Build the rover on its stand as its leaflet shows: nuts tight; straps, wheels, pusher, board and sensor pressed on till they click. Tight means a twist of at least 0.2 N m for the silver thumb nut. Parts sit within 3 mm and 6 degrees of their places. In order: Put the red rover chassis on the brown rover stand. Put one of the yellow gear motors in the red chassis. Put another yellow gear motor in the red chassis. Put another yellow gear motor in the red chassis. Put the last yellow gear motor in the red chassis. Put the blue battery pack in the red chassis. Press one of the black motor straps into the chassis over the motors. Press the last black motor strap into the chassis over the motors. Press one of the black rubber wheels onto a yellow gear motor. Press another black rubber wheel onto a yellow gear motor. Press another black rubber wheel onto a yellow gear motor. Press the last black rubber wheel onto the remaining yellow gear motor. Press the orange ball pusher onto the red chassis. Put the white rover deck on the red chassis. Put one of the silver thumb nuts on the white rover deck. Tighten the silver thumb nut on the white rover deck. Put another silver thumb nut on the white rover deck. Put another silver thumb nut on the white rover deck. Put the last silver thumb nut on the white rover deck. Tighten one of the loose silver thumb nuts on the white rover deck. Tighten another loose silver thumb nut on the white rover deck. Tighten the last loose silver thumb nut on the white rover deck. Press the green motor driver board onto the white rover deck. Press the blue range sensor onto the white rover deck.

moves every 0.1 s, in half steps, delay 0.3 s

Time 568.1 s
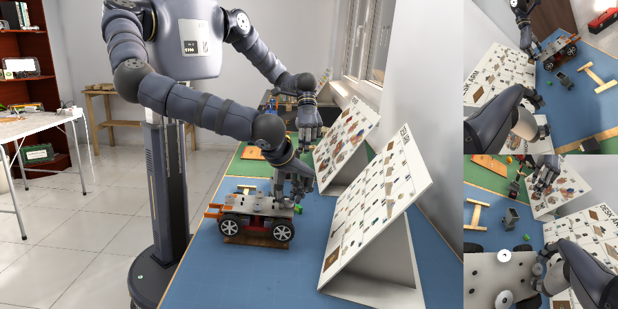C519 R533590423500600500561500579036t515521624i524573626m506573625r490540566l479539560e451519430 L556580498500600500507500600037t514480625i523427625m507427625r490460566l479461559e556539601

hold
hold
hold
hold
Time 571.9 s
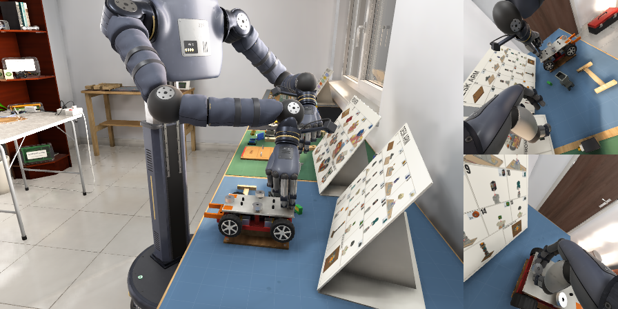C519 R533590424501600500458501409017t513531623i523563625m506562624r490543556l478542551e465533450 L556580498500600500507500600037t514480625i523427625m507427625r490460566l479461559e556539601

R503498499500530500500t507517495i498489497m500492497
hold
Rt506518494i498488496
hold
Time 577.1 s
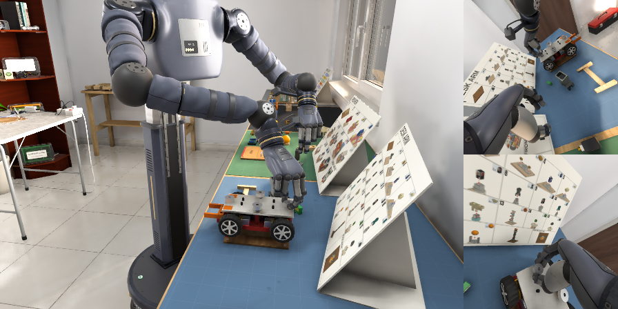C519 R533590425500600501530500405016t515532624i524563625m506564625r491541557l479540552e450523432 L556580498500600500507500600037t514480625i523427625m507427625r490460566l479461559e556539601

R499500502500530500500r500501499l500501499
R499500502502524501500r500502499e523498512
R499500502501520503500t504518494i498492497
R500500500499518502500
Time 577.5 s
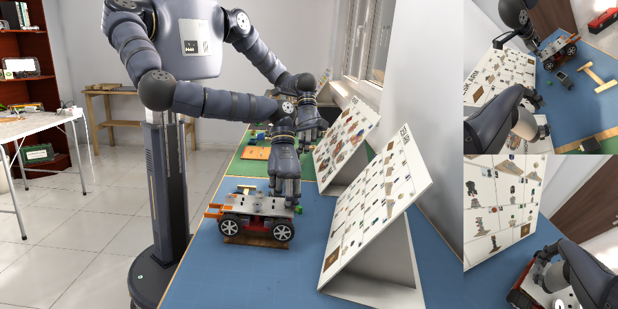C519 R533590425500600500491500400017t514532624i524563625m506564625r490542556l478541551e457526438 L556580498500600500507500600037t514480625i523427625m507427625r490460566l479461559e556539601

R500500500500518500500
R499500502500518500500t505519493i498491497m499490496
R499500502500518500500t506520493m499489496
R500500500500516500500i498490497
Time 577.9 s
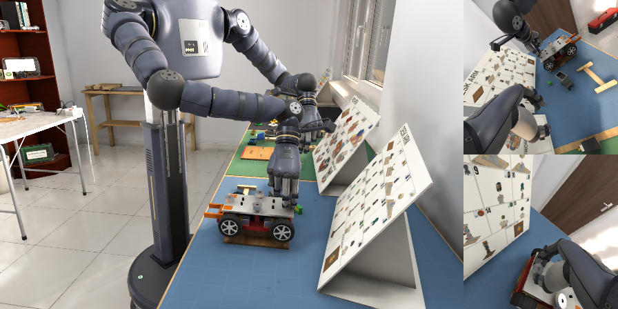C519 R533590424500600500476500403017t514532624i524563625m506564625r490543556l478541551e461526440 L556580498500600500507500600037t514480625i523427625m507427625r490460566l479461559e556539601

R499500502500514500500t506521493
R499500502500514500500
R500500500500514500500
R500500500500514500500
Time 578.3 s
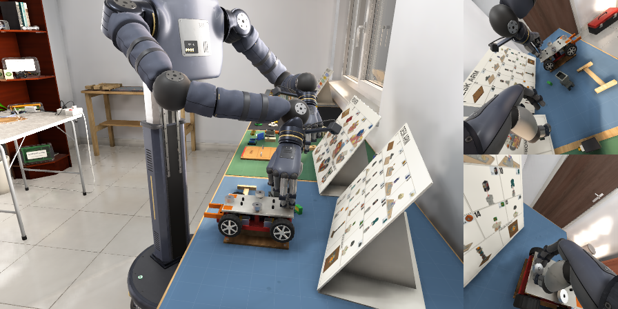C519 R533590424500600500464500407016t514532624i524563625m506564625r490543556l478541551e464526442 L556580498500600500507500600037t514480625i523427625m507427625r490460566l479461559e556539601

R499500502500512500500
R500500500500510500500t506519494
R500500500500510500500
hold
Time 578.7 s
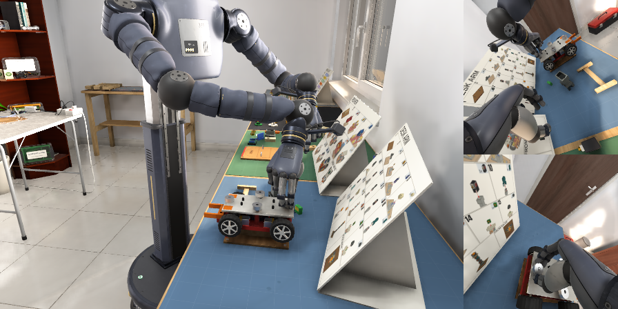C519 R533590425500600500455500411016t514532624i524563625m506564625r490543556l478541551e466526444 L556580498500600500507500600037t514480625i523427625m507427625r490460566l479461559e556539601

hold
Rt506518494i498491497m500490496
hold
Rt506517494
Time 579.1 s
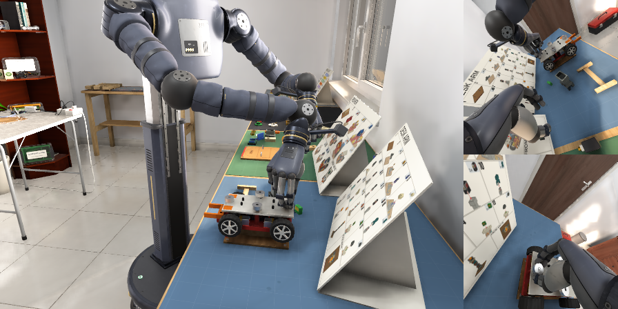C519 R533590424500600500451500413017t514532624i524563625m506564625r490543556l478541551e467526445 L556580498500600500507500600037t514480625i523427625m507427625r490460566l479461559e556539601

Ri499492497
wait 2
Rt503509497i499496499m500495498
R500500500500498500500t500499500i499500500m500499500
R500498500500492500500t500498500i499502500m500501500
R499496502500484500500t500497500i500503500m500503500
R499496502500474500500t501497500i500504500m500504500
R500498500500468500500t501492500i500507500m500508500r500499502l500499501
R500502500501470498500m500505500r500496504l501498505e477494476
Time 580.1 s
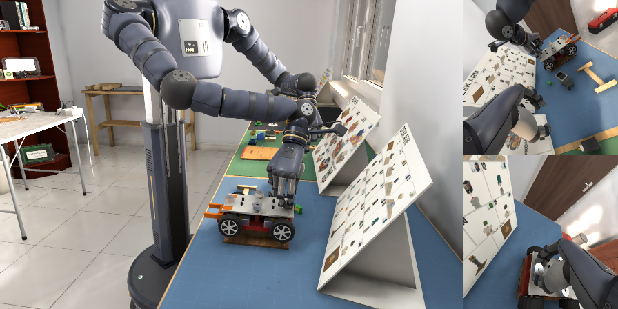C519 R533590424500600500454500411020t514530624i524564625m506565625r490543556l478541551e466526445 L556580498500600500507500600037t514480625i523427625m507427625r490460566l479461559e556539601

R498504499501476498500r500499505l501498505
R498502499500486500500r500499503l501498504
Rr500501504l500500504
hold
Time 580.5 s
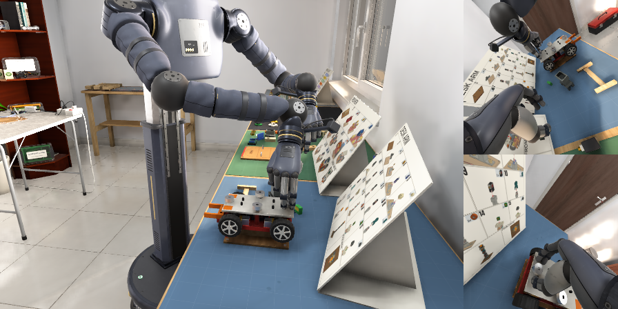C519 R533590425500600500473500404034t515523624i524571625m506573625r490542558l478540552e461526440 L556580498500600500507500600037t514480625i523427625m507427625r490460566l479461559e556539601

Rt500499501r500501503l500500503
Rr500500502
hold
Rr500499501
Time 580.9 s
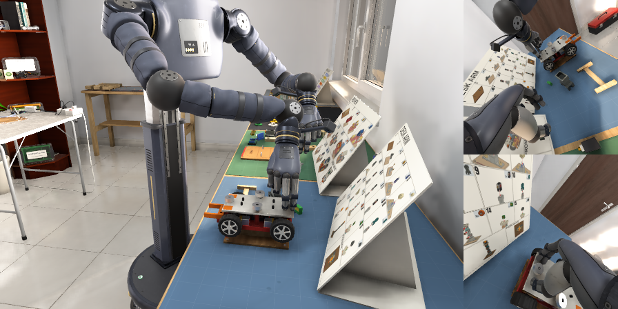C519 R533590425500600500479500402036t515522624i524573625m506573625r490541563l478539558e460526439 L556580498500600500507500600037t514480625i523427625m507427625r490460566l479461559e556539601

Rr500499501
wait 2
R500498500500508500500t500510500i500493501m500492500
R500498500500516500500t500512500i500489501m500488500
R502500501500518500500t500507500i500489500
R502500501500518500500t500505500
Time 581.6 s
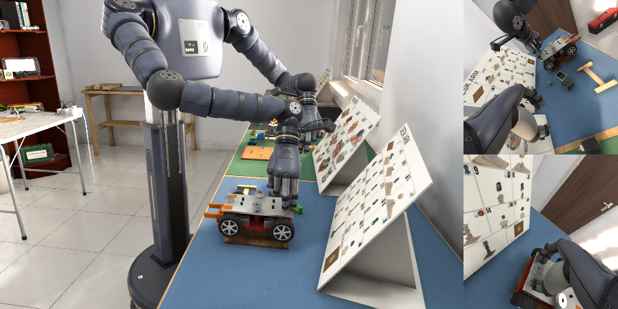C519 R533590425500600500479500402037t515521625i524572625m506573625r490540566l478539560e460526440 L556580498500600500507500600037t514480625i523427625m507427625r490460566l479461559e556539601

R499500502500516500500t501505498i500499499m500499498
R501500503500516500500t502510497i499498499m500497498r500500497l501501498
R502500501500516500500t502508497m500497498
R500500500500514500500i499496499r500500497l501500497
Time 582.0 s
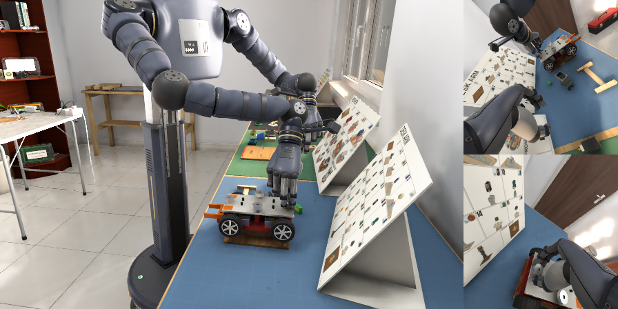C519 R533590424500600500465500406019t514529625i524563626m506564626r490540566l478539560e463526442 L556580498500600500507500600037t514480625i523427625m507427625r490460566l479461559e556539601

R500500500500514500500t503511497i499494498m499493497r500500497l501500497
R500498500500514500500t504515495i499492497m499491496
R500498500500512500500t504518494i498491497m499490496r500500497l500500498
R499498502500512500500t505520493i498491497m500489496r500500497l500500498
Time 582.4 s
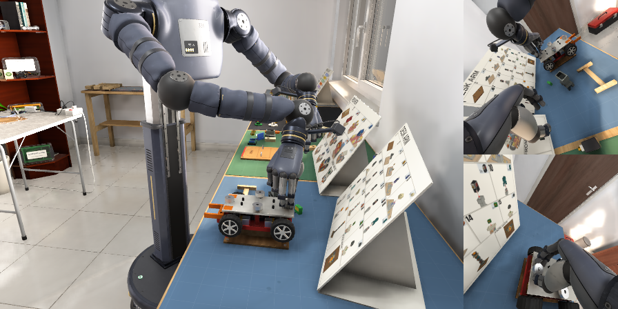C519 R534590425500600500456500410018t514531624i524564626m507565625r490540563l479539557e465526444 L556580498500600500507500600037t514480625i523427625m507427625r490460566l479461559e556539601

R499498502500512500500t506521493l500500498
R499498502500510500500i498490497r500501498l500501498
Rm499488495r500501498l500501498
hold
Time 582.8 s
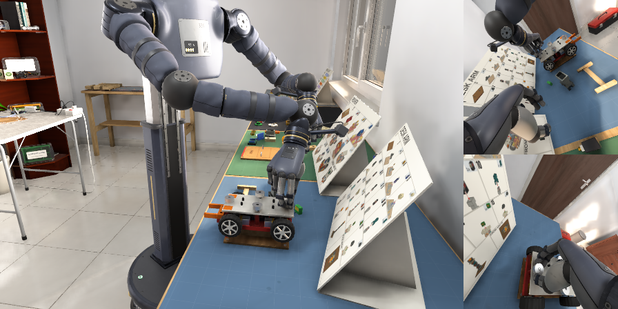C519 R534590425500600500448500415017t512532624i524562625m506565625r490540559l479539554e468526446 L556580498500600500507500600037t514480625i523427625m507427625r490460566l479461559e556539601

Rt508519493i498491497m499489495r499501499l500501499
Rt508518494i498492497
hold
Rt508517494m499490496r500502499l500501499
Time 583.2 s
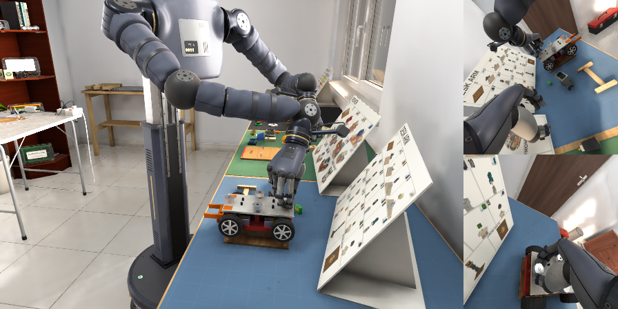C519 R534590425500600500445500417017t512532624i524562625m507565625r490541557l479540552e469526447 L556580498500600500507500600037t514480625i523427625m507427625r490460566l479461559e556539601

hold
Rt507519494m499489496
hold
hold
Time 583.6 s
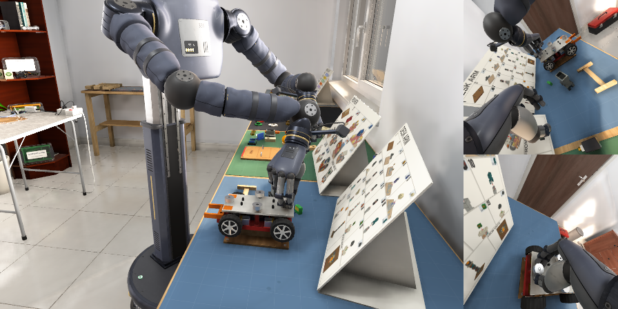C519 R534590425500600500445500417017t513532624i524563625m506565625r490543556l478542551e469526447 L556580498500600500507500600037t514480625i523427625m507427625r490460566l479461559e556539601

Rt504510497i499495499m500494498
Rt500499500i500499500m500499500
Rt500498500i500501500m500501500
Rt500497500i500503500m500503500
Rt501497500i500504500m500504500
R500500500t501493500i500507500m500507500r500499502l500499501
Ri500506500m500504500r500496504l501497503
Rt501495500r500499505l500499504
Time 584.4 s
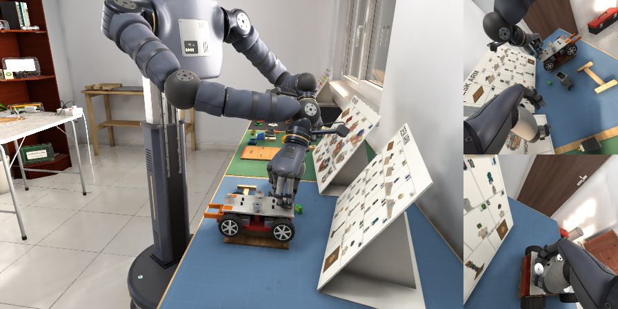C519 R534590425500600500445500417023t513529624i524566625m506567625r490543556l478542551e469526447 L556580498500600500507500600037t514480625i523427625m507427625r490460566l479461559e556539601

Rr500499503l500499503
Rr500501505l501499506
hold
hold
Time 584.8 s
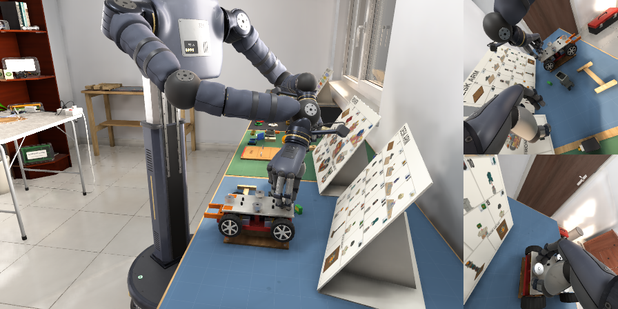C519 R534590425500600500444500417035t514522624i524572625m506572626r490541560l478540554e469526447 L556580498500600500507500600037t514480625i523427625m507427625r490460566l479461559e556539601

R500492500r500500502
R500480500
R498474499r500499501
R500474500r500499501
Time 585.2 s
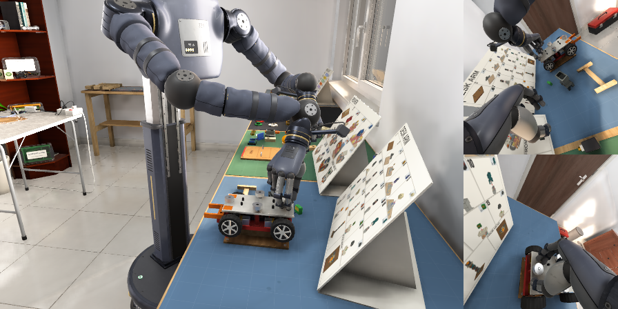C519 R534590425500600500444500417035t514522624i524572625m506572626r490541565l479539559e469526447 L556580498500600500507500600037t514480625i523427625m507427625r490460566l479461559e556539601

R498480499
hold
hold
hold
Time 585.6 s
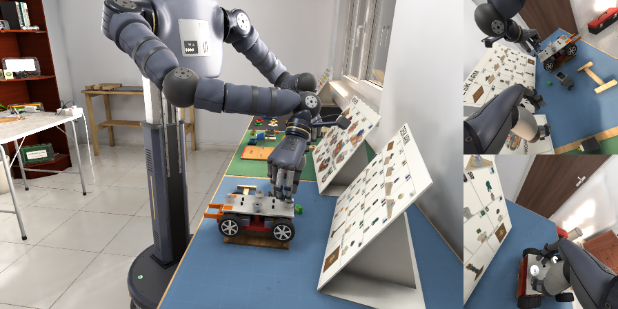C519 R534585425500600500444500417035t514522624i524572625m506572626r490540566l479539559e468525445 L556580498500600500507500600037t514480625i523427625m507427625r490460566l479461559e556539601

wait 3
R500500500500494500500t501499501m500501500
R500502500500486500500e493494489
R500504500500478500500
R500504500500470500500
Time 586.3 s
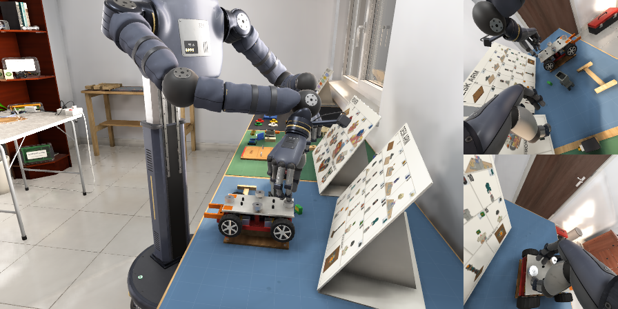C519 R534584425500600500446500416036t515521624i524572625m506572626r490540566l479539559e468525444 L556580498500600500507500600037t514480625i523427625m507427625r490460566l479461559e556539601

R497504501500466500500
R497504501500464500500
R499506502500464500500
R500506500500464500500
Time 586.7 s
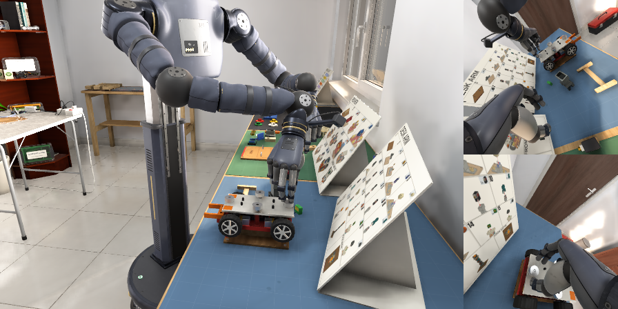C519 R534585425500600500462500408037t515521625i524572625m506573626r490540566l479539559e465524442 L556580498500600500507500600037t514480625i523427625m507427625r490460566l479461559e556539601

R498506499500464500500
R500506500501464498500
R499508502501464498500e473492479
R497510501500466500500
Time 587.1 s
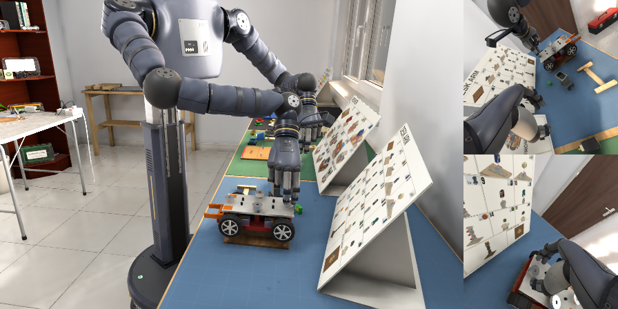C519 R533586425500600500488500401037t515521625i524572625m506573626r490540566l479539559e459524437 L556580498500600500507500600037t514480625i523427625m507427625r490460566l479461559e556539601

R498510499500466500500
R500512500500468500500
R500510500500478500500
R500506500501486498500
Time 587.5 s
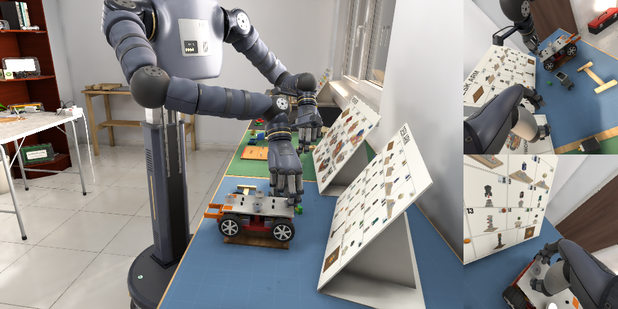C519 R533588425500600500515500401037t515521625i524572625m506573626r490540566l479539559e452523433 L556580498500600500507500600037t514480625i523427625m507427625r490460566l479461559e556539601

hold
R500500500500498500500
R500500500
hold
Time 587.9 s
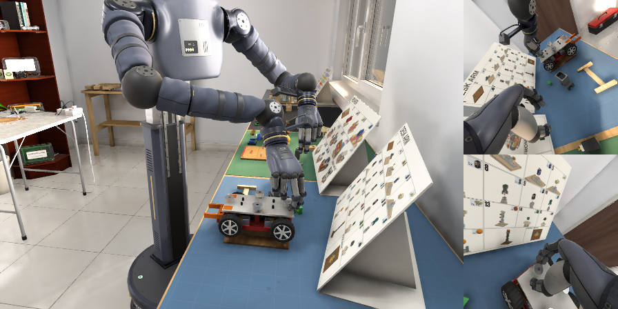C519 R533590425500600500530500405037t515521625i524572625m506573626r490540566l479539559e448523431 L556580498500600500507500600037t514480625i523427625m507427625r490460566l479461559e556539601

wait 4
Rt500510500i500491500m500491500
R500500500500502500500t500505499i499498500m500498499
Rt501516496i499493498m500493497r500500498l500501499
Rt500506500i500494500m500495500r499500500l500501500
R500500500500502500500t499499501i500496501m500497501r500500501l500500501
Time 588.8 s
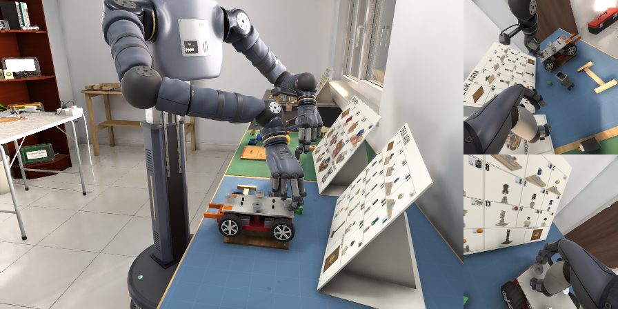C519 R533590425500600500530500405028t515525625i524568626m506569626r490540566l479539559e448523431 L556580498500600500507500600037t514480625i523427625m507427625r490460566l479461559e556539601

R500500500500506500500t500501500i500501500m500501501r500500501l500500501
R499502502500520500500t501515494i499496497m500496497r500500498l500500498
R501502503500536500500t503525490i498490496m500490495r500500497l501500497
R500500500500536500500t503525490i498487496m500488495r500500497e532504517
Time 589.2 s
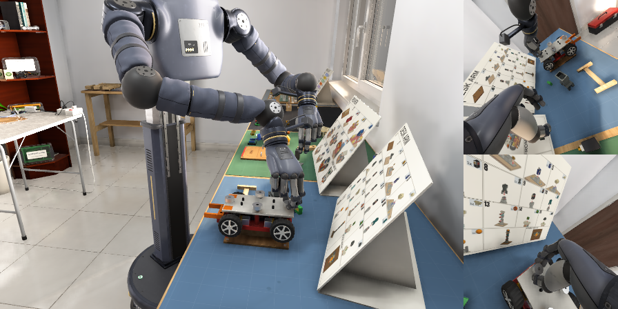C519 R533590425500600500529500404020t515530625i524564626m506565625r490540566l479539559e448523431 L556580498500600500507500600037t514480625i523427625m507427625r490460566l479461559e556539601

R501498498500530500500t504525490i498486496m500487495r500500497l501501497
R500498500500524500500t505527489i498484495m499485494r500500497
R498498499500522500500t507528488m499484494r500500497l500500498
R498498499499520502500t508527488i497487495m499485494r500500497l500500498
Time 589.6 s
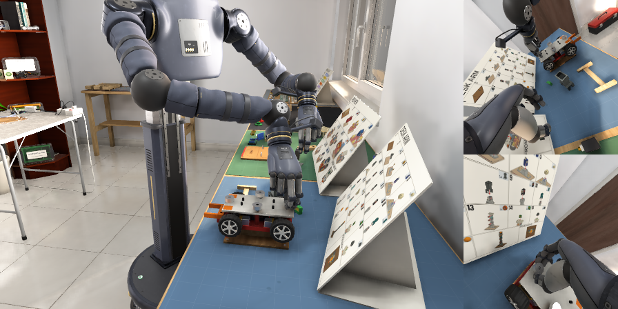C519 R533590425500600500509500400016t514534623i524564624m506566624r490540564l479539557e453524434 L556580498500600500507500600037t514480625i523427625m507427625r490460566l479461559e556539601

R497500501499518502500t509526489i497489496m500486494l500500498
R499500502500518500500t509524491m500487495r500501497l500501498
R498498499500516500500t509523491i498490497l500501498
R498500499500516500500t510522492m499488495
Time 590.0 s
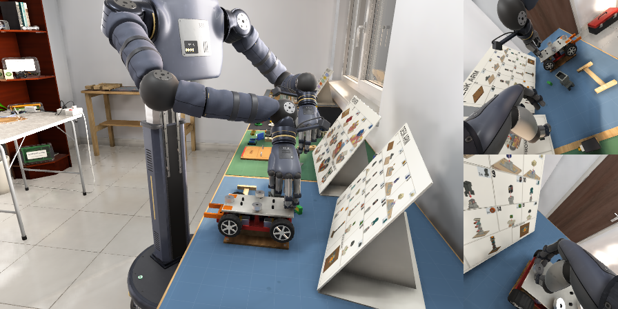C519 R533590425500600500492500400015t511533623i524562624m506565624r490540560l479540554e457525437 L556580498500600500507500600037t514480625i523427625m507427625r490460566l479461559e556539601

R499500502500516500500t510521492i498491497r500501499l500501499
R499500502500514500500t510520493m499488496l500501499
R499500502500514500500t510519493m499489496r500501499
R498500499500514500500i498491497r499501499
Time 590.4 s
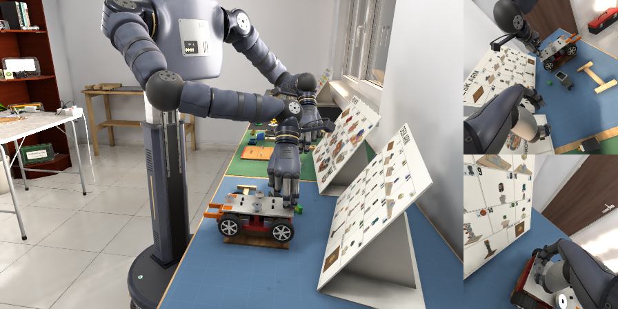C519 R533590425500600500480500402016t511533623i524563625m507566625r490541557l478541552e460526439 L556580498500600500507500600037t514480625i523427625m507427625r490460566l479461559e556539601

R497500501502514501500
R496500502502512501500
R496500502500510500500t503520492m500487494r500501500
hold
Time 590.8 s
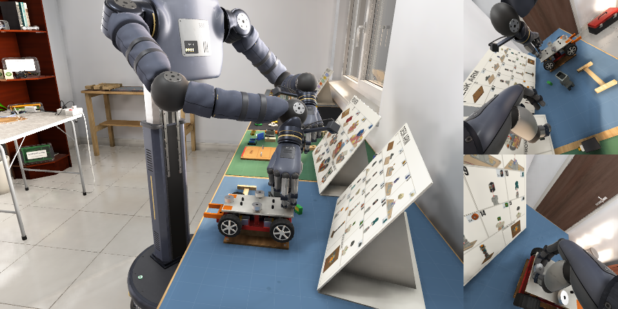C519 R534590425500600500469500405015t518534623i524562624m506566625r490542556l478542551e463526442 L556580498500600500507500600037t514480625i523427625m507427625r490460566l479461559e556539601

hold
hold
Rt503521492i498491497m499486494
hold
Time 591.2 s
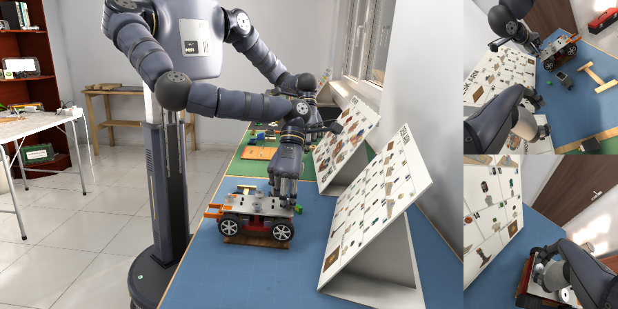C519 R534590425500600500464500407015t517534623i524562624m505566625r490543556l478542551e464527443 L556580498500600500507500600037t514480625i523427625m507427625r490460566l479461559e556539601

hold
Rt502511497i499496499m500493498
R496500502500498500500t501500500i500501500m501500500
R496498502500492500500t500499500i500502500m501502500
R494498501500482500500t500498500i500503500m500502500
R496498500500454500500t500497500i500503500m500503500e464490466
R497498501500432500500t499491500i500507500m500506500r500499502l500499501
R497500501500442500500t499490500i500507500m500505500r500500504l501497503
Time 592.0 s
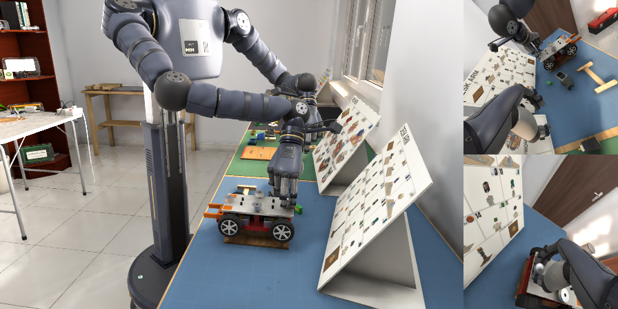C519 R534590425500600500468500405019t517532624i524564625m506568625r490543556l478542551e462527441 L556580498500600500507500600037t514480625i523427625m507427625r490460566l479461559e556539601

R498504499500466500500m500501500r500499504l500499504
R502502501500484500500m500499500r500497504l500499503
R502500501t499499501i499501501r500498504l500501504
Rr500499505l501499504
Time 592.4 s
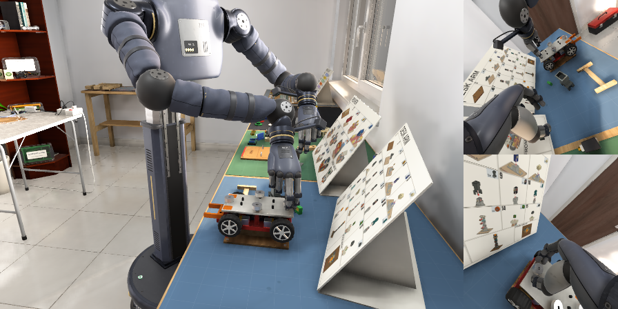C519 R533590425500600500504500400032t516525624i524570625m506573625r490542558l478541552e454525435 L556580498500600500507500600037t514480625i523427625m507427625r490460566l479461559e556539601

Rl501499504
hold
hold
hold
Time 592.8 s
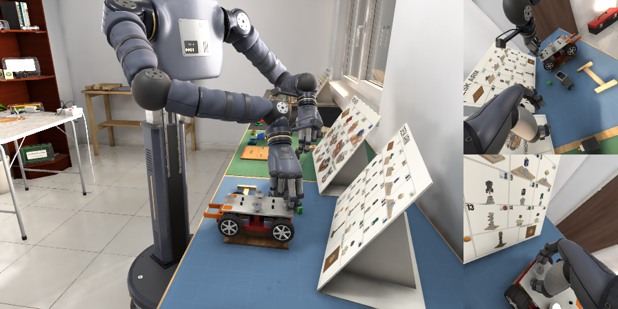C519 R533590425500600500512500401037t515521624i524573626m506573625r490540564l478540557e453524434 L556580498500600500507500600037t514480625i523427625m507427625r490460566l479461559e556539601

hold
Rt500509500i500491500m500492501
R500500500t500512500i500488500m500489501
R500500500500502500500t500505499i500497499m500499499
Rt501514496i499494498m500494497r500500498l500500499
R500500500500502500500t502518494i499492497m500492496r500500497l501500497
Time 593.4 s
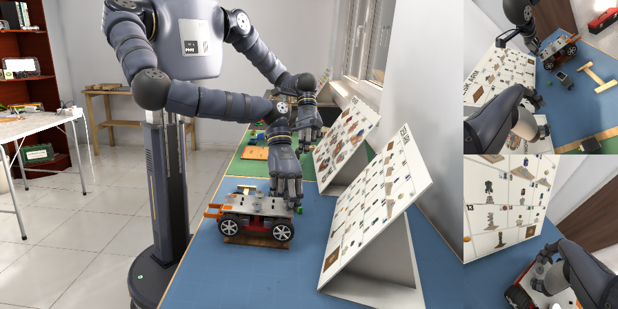C519 R533590425500600500511500401033t515523625i523571626m506571625r490540566l479539559e453524434 L556580498500600500507500600037t514480625i523427625m507427625r490460566l479461559e556539601

R500500500500504500500t503525491i499487496m500487495
R500498500500512500500t503529488i498485495m499486494r500500497l501501497
R500498500500522500500r500500497
R500500500500524500500m499485494l500500498
